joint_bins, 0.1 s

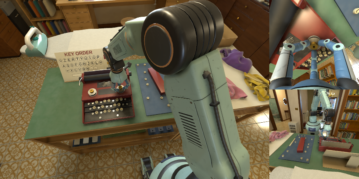R joints -26 32 95 -5 46 -164, 464 228 926, 0 0 -100, -97 -22 0, 28, tips 0 -22 147, 20 11 146, -19 11 146. Torso joints 277. Base. Head -8 56. Camera 43 200 1515, 55 -8 -83, -14 -99 0

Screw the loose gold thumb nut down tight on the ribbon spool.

128 128 128 128 128 128 50 128 128 128 128 128 128 128 128 128 128 128 128 128 128 128
